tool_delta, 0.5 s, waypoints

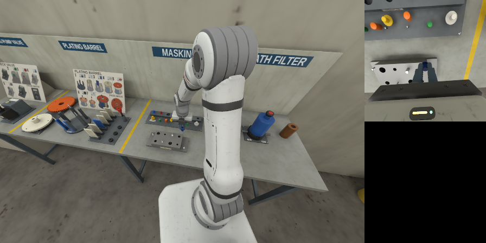R 2 593 479, 1 100 0, 99 -1 -15, 11. Camera 694, 0 74 67, 100 0 0

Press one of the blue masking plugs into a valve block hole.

R472483509500499501489
